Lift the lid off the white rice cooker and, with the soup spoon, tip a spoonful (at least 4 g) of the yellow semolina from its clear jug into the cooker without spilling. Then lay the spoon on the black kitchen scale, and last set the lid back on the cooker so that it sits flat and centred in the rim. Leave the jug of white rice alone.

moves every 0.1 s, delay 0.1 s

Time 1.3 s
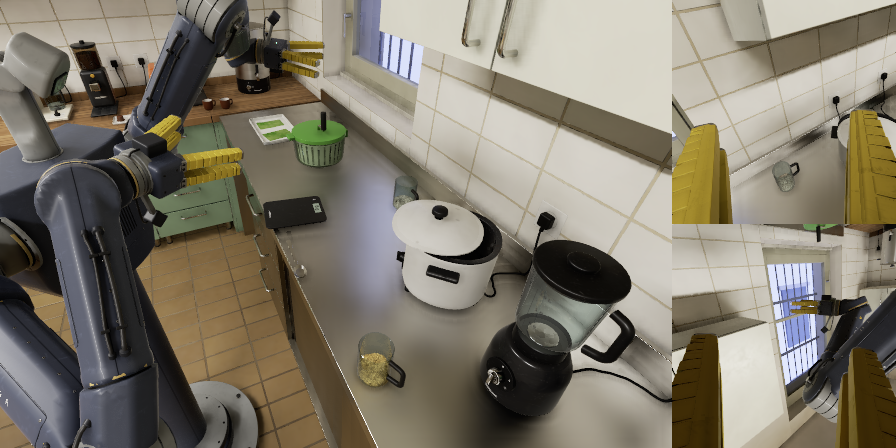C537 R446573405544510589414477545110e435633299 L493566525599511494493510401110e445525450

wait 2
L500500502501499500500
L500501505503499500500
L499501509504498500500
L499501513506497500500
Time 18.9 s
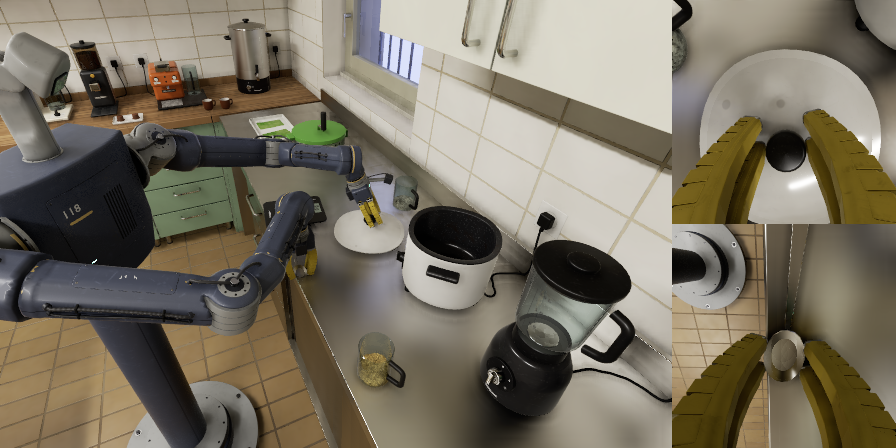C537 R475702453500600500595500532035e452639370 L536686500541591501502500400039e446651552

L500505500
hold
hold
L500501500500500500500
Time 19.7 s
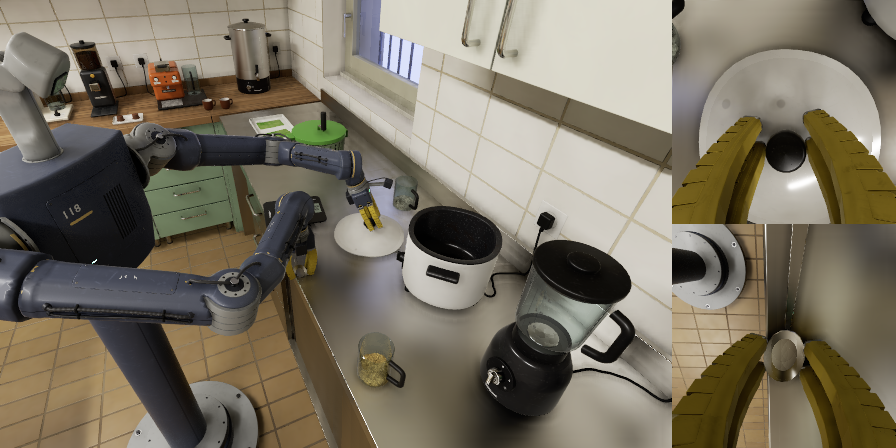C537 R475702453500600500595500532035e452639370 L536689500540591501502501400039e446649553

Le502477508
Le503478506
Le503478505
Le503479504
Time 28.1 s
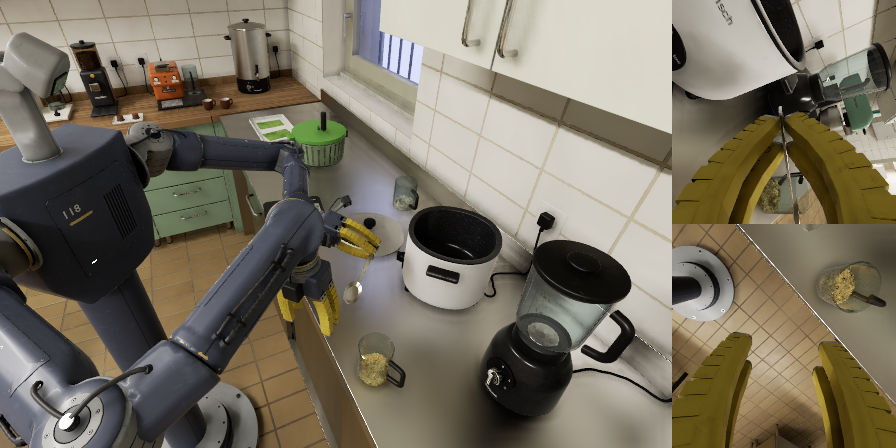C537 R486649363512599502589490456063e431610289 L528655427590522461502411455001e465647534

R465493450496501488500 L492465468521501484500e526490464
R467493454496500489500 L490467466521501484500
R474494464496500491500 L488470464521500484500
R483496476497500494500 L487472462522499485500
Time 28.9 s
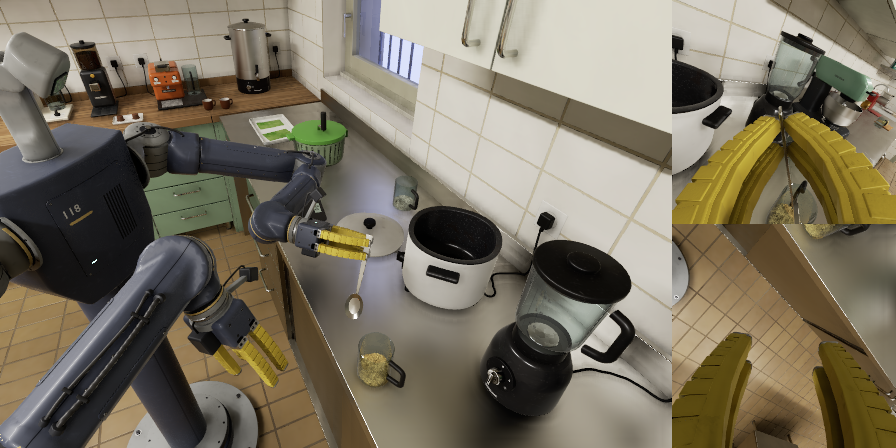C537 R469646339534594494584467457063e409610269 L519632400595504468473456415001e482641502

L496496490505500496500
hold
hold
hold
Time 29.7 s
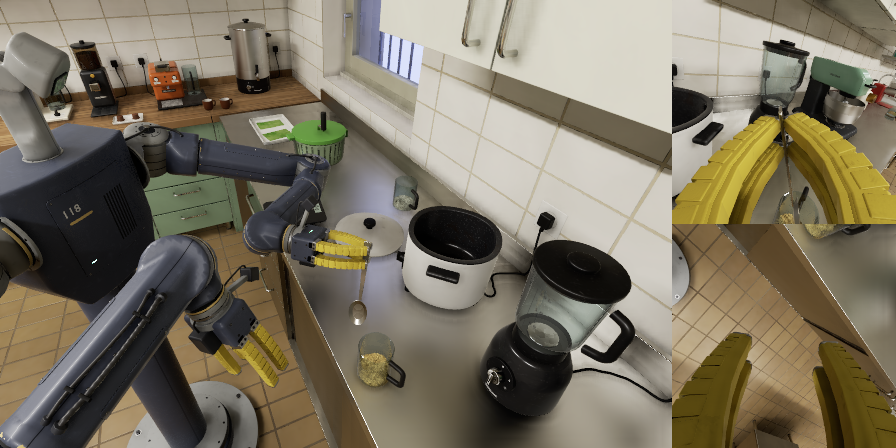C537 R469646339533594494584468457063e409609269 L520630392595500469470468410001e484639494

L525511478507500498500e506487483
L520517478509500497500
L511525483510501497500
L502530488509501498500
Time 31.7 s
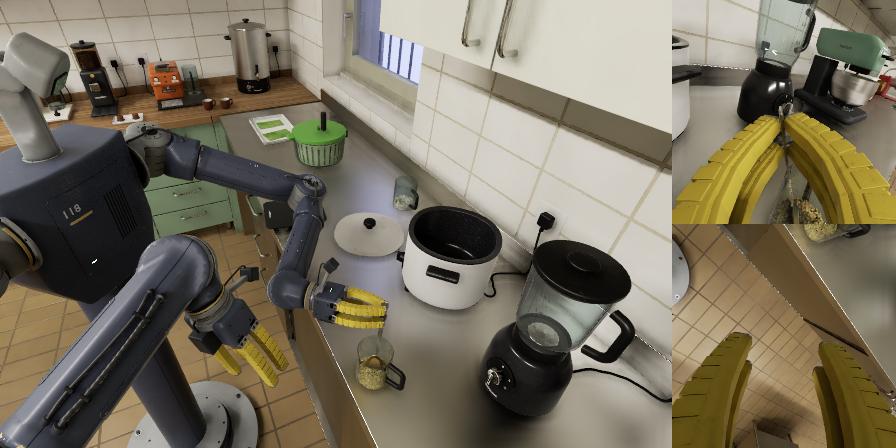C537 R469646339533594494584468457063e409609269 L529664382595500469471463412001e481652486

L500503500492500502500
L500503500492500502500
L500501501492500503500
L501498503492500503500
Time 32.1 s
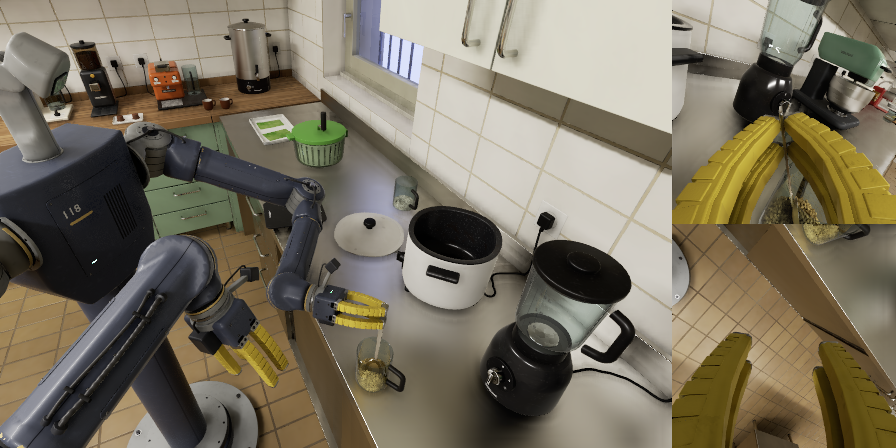C537 R469646339533594494584468457063e409609269 L529666382595500469473452417001e479656486

L501497505491500503500
L501497505491500502500
L502497507491500502500
L503498508490500503500
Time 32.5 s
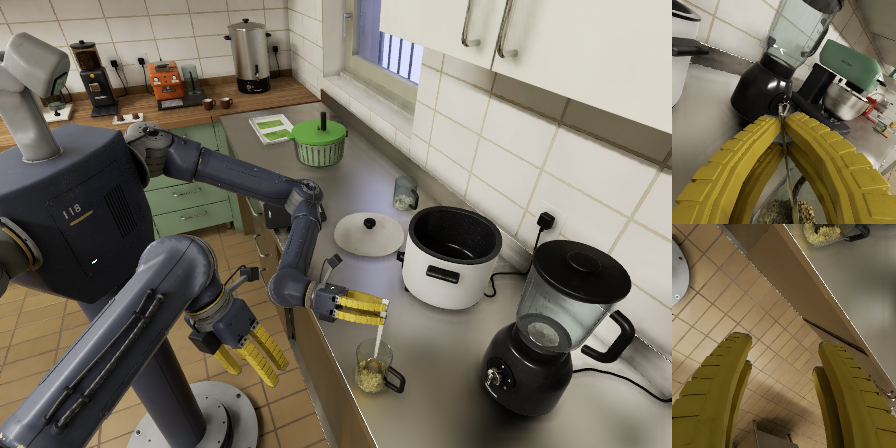C537 R469646339533594494584468457063e409609269 L530665385595500469475440424001e478658489

L504499510488500504500
L503499511487500504500e497502512
L504500512487500504500e496502513
L504502512486500504500
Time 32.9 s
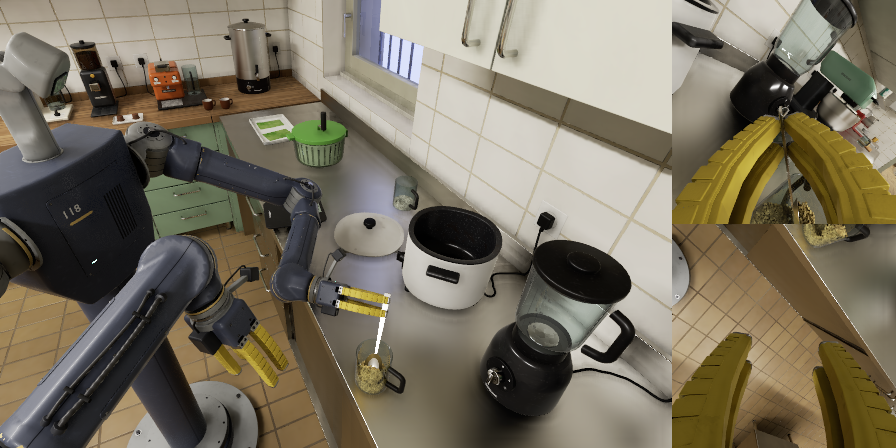C537 R469646339533594494584468457063e409609269 L531664388595500469478428434001e477659492

L504505512486500505500
L503506511485500504500
L503507511485500504500
L503508510486500504500
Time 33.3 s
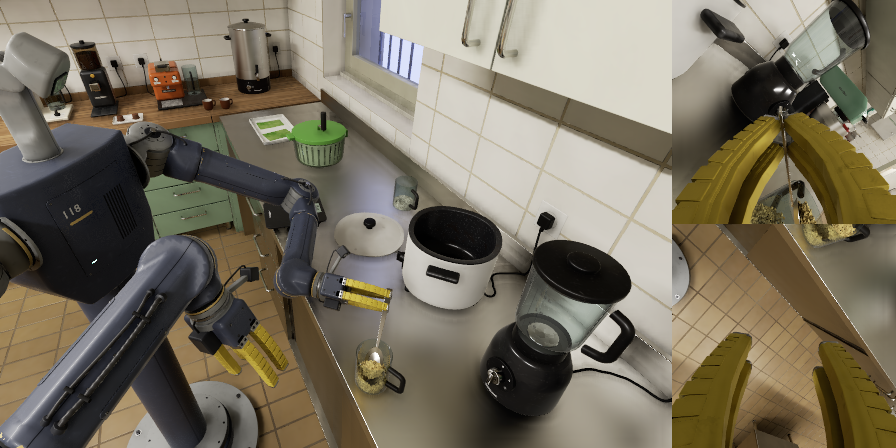C537 R469646339533594494584468457063e409609269 L533666393595500469484415450001e474663497

L503508508487500505500
L503508507487500504500e494506507
L502507507489500503500e495505507
L502505508492500503500
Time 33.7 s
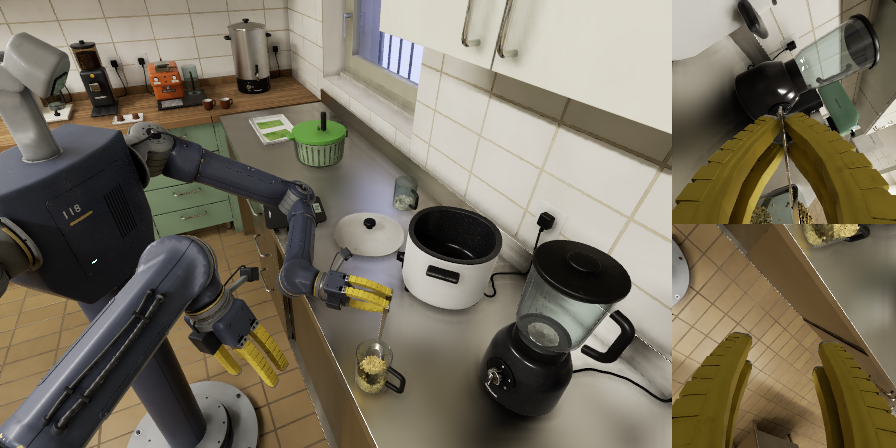C537 R469646339533594494584468457063e409609269 L534669397595500469489406468001e471667501

L502505507492500503500
L503506507490500503500
L502510507487500504500
L501512506484500505500
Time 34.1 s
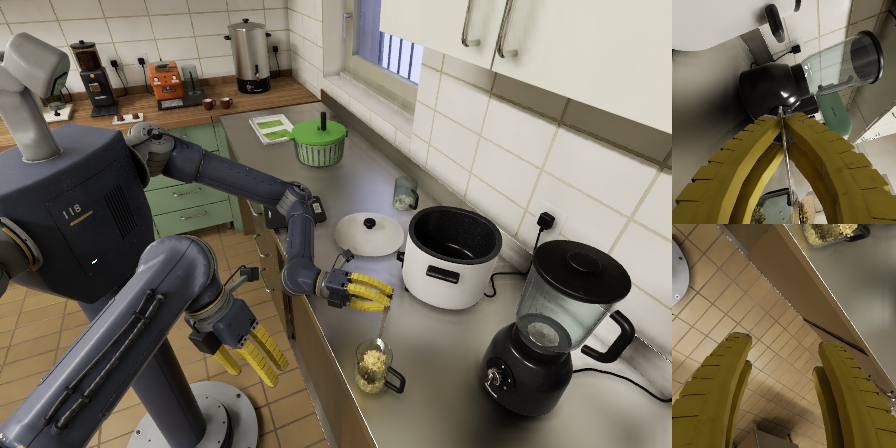C537 R469646339533594494584468457063e409609269 L535672400595500469494402480001e468669503

L501512504484500505500
L501509502485500505500
L500506500489500504500e495506499
L499503499493500502500
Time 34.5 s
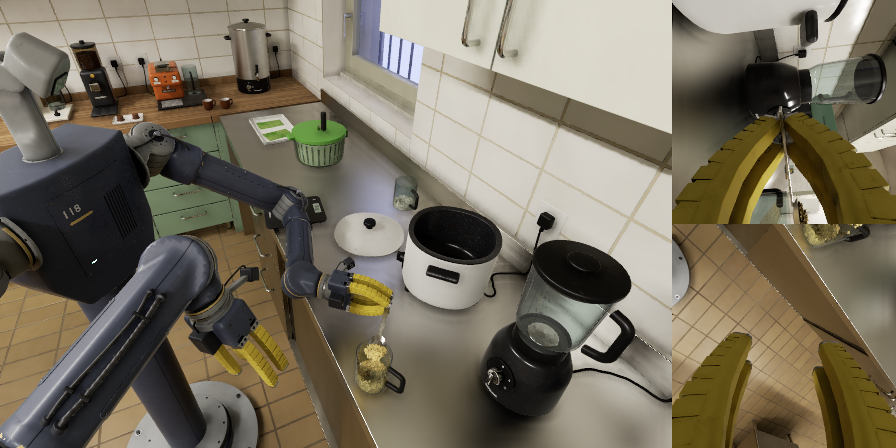C537 R469646339533594494584468457063e409609269 L535676401595500469501400502001e464674505

hold
hold
hold
hold
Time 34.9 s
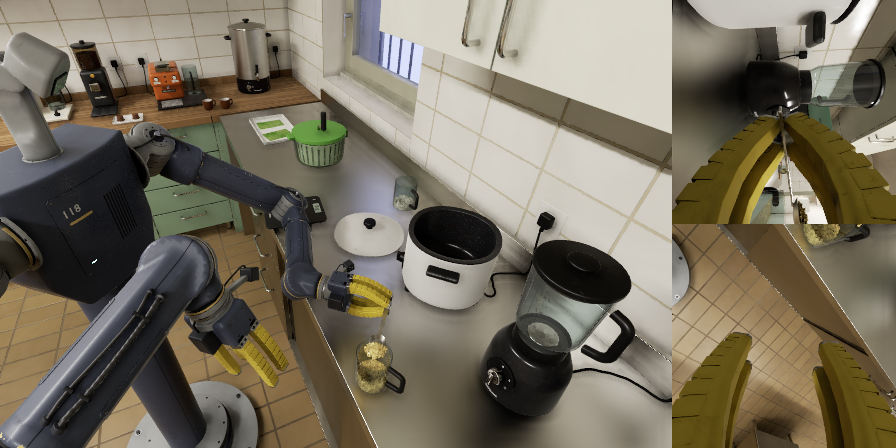C537 R469646339533594494584468457063e409609269 L535677401595500469502400506001e463675504

L500500500499500500500
hold
hold
hold
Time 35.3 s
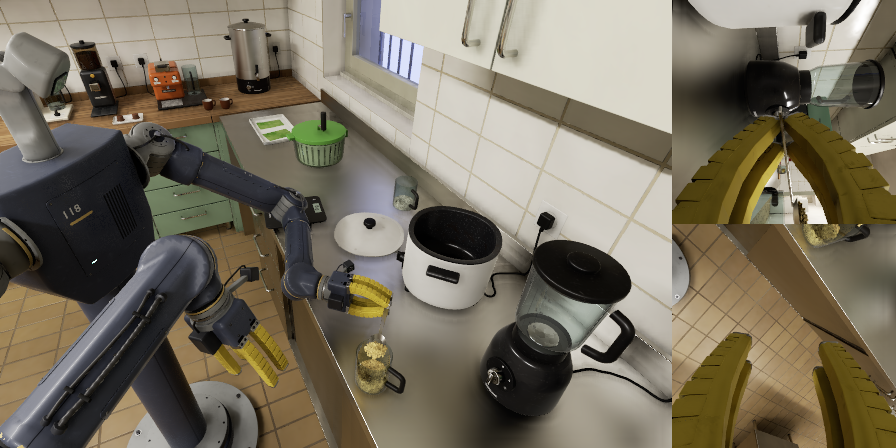C537 R469646339533594494584468457063e409609269 L535677401595500469502400506001e463676504

L501497502
L503493504
L505487508500499501500
L506481511
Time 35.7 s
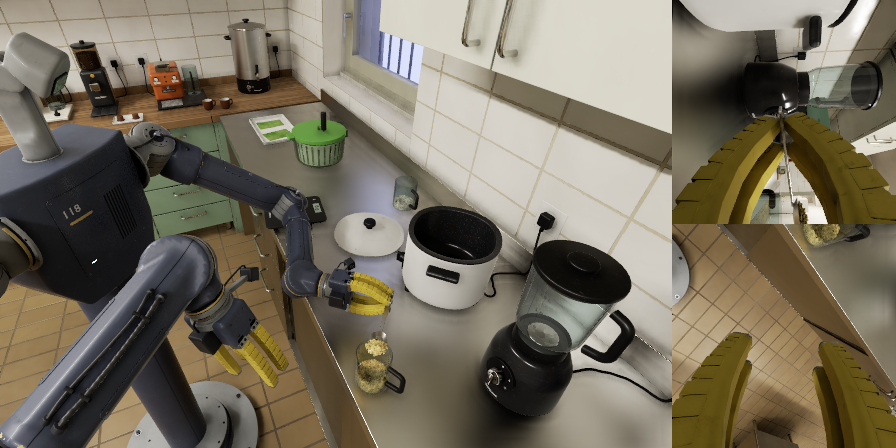C537 R469646339533594494584468457063e409609269 L536674403595500469502400506001e464674506

L508475515500499500500
L511470518500498500500e507482513
L512468518500498500500e508480513
L511468519500498500500e507480514
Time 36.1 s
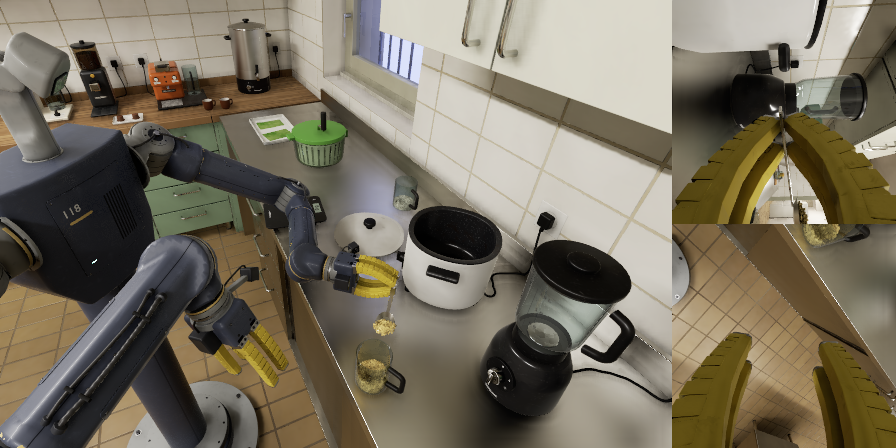C537 R469646339533594494584468457063e409609269 L540664408596500471502400506001e466670509

L511468519e506481514
L512468520500498500500e505480514
L512468520500498500500e505480513
L513470523500498500500e504480515
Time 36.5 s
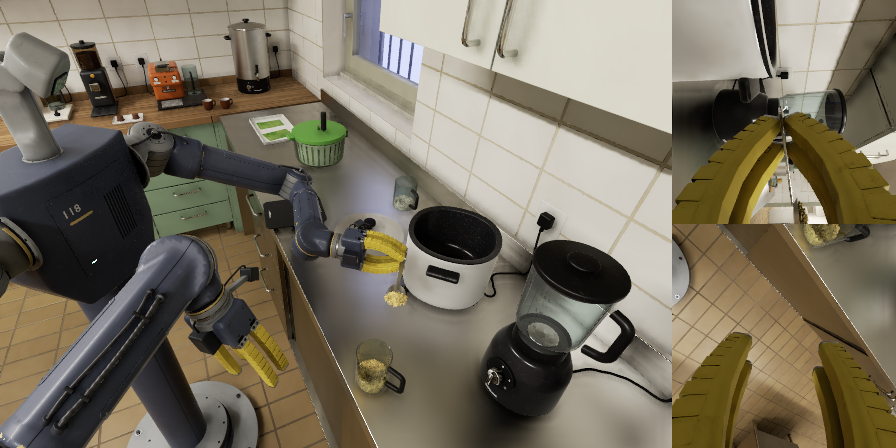C537 R469646339533594494584468457063e409609269 L545649418596500474502400506001e469659517

L515474525500498500500e502481517
L517477528499497500500e500481518
L518482530500497500500
L519487532500497500500
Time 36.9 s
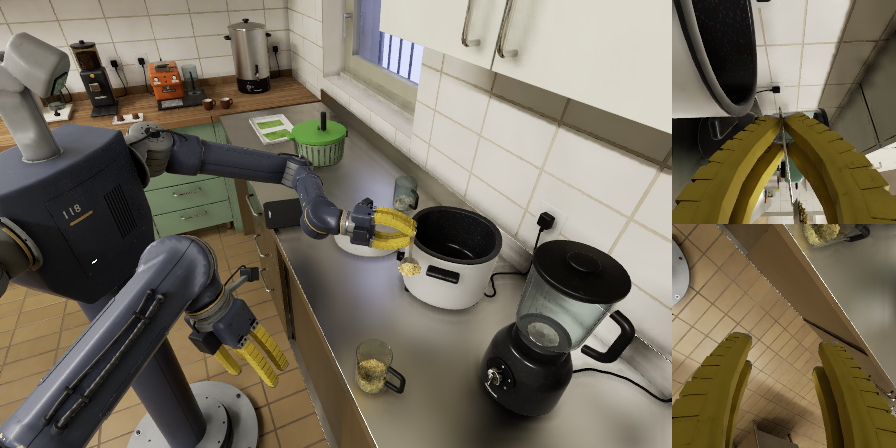C537 R469646339533594494584468457063e409609269 L551640427597500477502400507001e469653522

L520493534500497500500
L521496535500497500500
L521498535500498500500
L521499535500497500500e493487519
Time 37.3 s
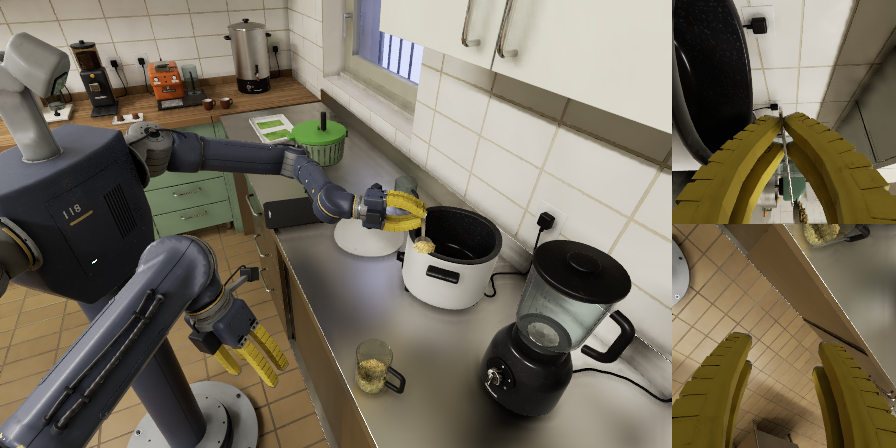C537 R469646339533594494584467457063e409609269 L561638443598501481502400506001e466647532

L521500535500497500500
L521500535500497500500
L521501535500497500500
L520500535500497500500
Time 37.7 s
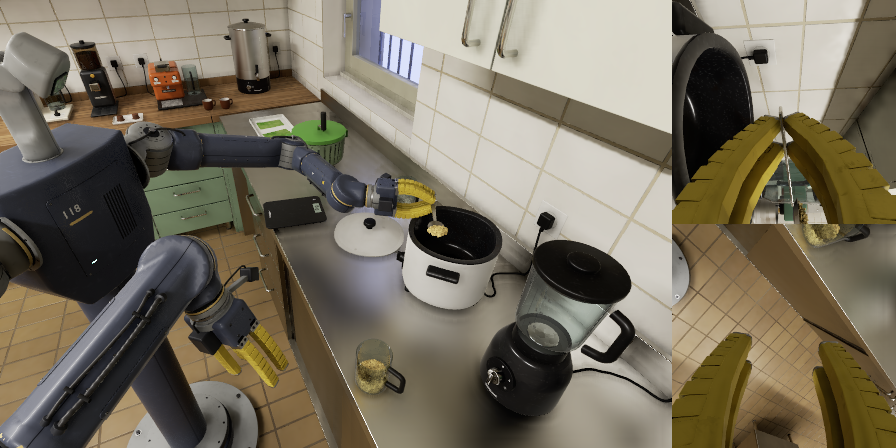C537 R469646339533594494584467457063e409609269 L568638456599500484501400506001e464643537

L520500535
L520500535500498500500
L521500535501497500500e496490509
L521500534501497500500
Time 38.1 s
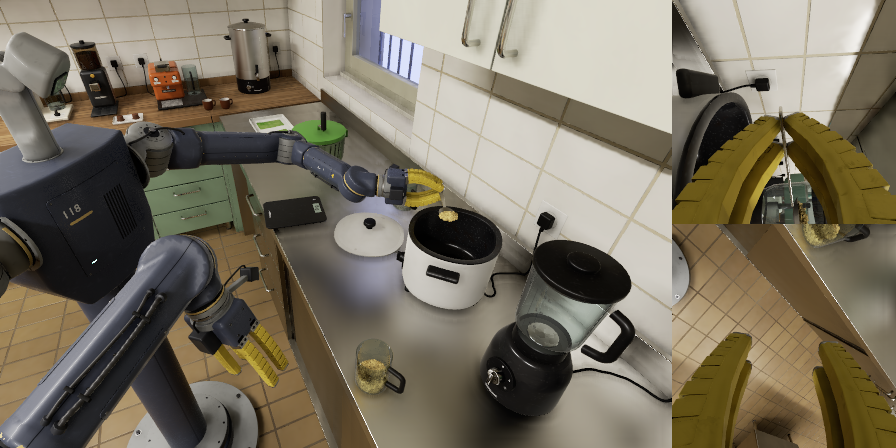C537 R469646339533594494584467457063e409609269 L578638472599500488501400505001e461640542

L521499534502497500500
L520498533504497500500
L514496520511498499500
L507494506519499498500
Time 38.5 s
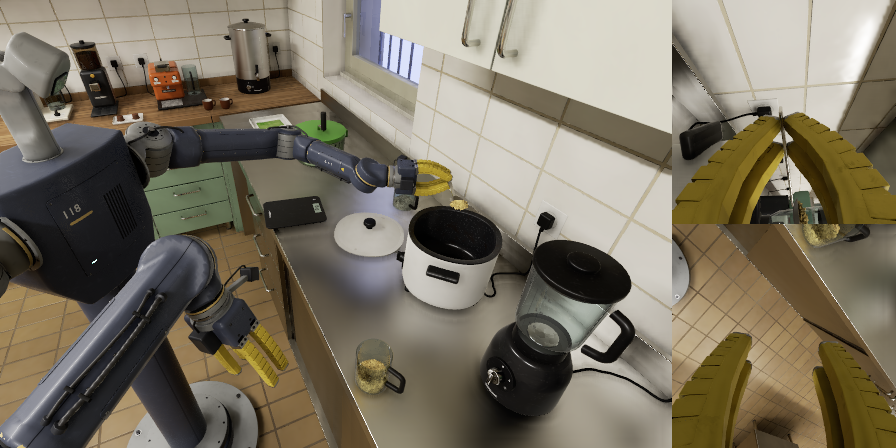C537 R469646339533594494584467457063e409609269 L586637484600500492500400500001e461637544

L502492495522499498500
L500492490523499499500
L499492486523500499500e508485496
L499491484523500498500e508484495
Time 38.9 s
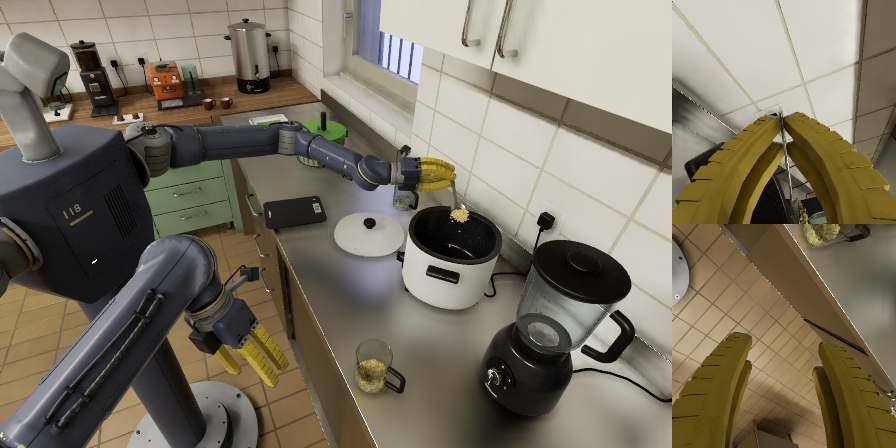C537 R469646339533594494584468457063e409609269 L587634482600500493498405468001e463633543

L499489482524500498500
L498485479526500499500
L498482477527500499500
L498481476527500499500
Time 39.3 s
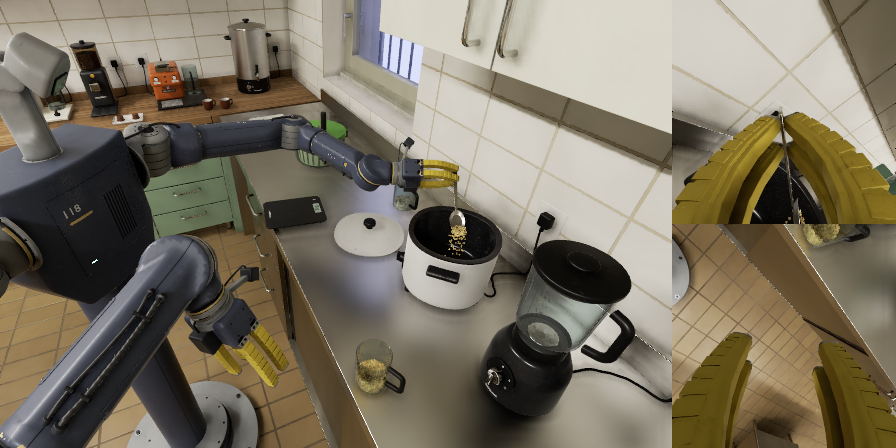C537 R469646339533594494584468457063e409609269 L586629474600500493496423437001e466626540

L498484473527501498500
L498486472526500498500
L499490475523500498500
L499493478519500499500
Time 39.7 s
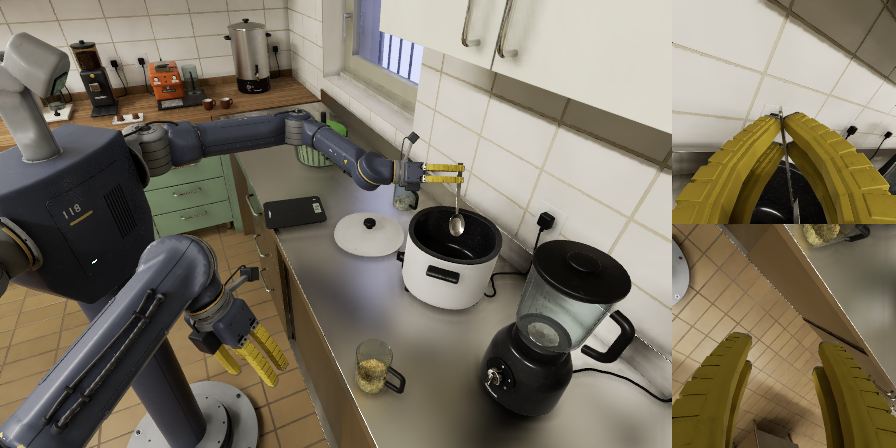C537 R469646339533594494584468457063e409609269 L585623463600500493494452412001e471620535

L499496485514500500500
L499498490508500500500
L500499496504500500500
hold
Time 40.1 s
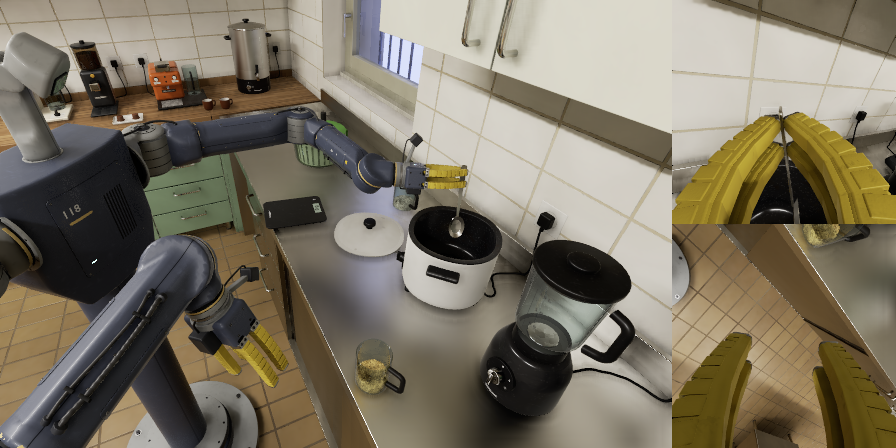C537 R469646339533594494584468457063e409609269 L585621457600500493493469405001e474616530

hold
hold
L498497506495499501500e498497504
L495494514490497502500e495496509
L489491527482495505500
